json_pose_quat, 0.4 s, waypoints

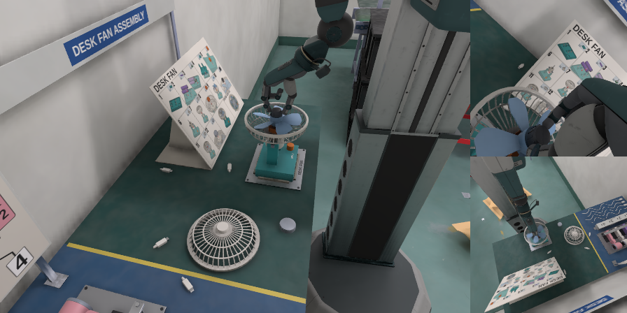R 21 -376 201, 0 -1 -100, -14 -99 1, 15, tips 17 25 124, 15 68 126, 6 43 70. Base. Camera 728 -350 608, -76 -16 -63, -17 98 -4
{"arm": {"position": [0.021, -0.376, 0.201], "rotation": [0.003, 0.998, -0.070, -0.001], "gripper": 0.015, "thumb": [0.017, 0.025, 0.124], "index": [0.015, 0.068, 0.126], "middle": [0.006, 0.043, 0.070]}, "base": [0.000, 0.000, 0.000]}

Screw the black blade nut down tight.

{"arm": {"rotation": [0.004, 0.997, -0.071, -0.001], "gripper": 0.006, "thumb": [-0.002, 0.032, 0.125], "index": [0.033, 0.062, 0.126]}, "base": [0.000, 0.000, 0.001]}
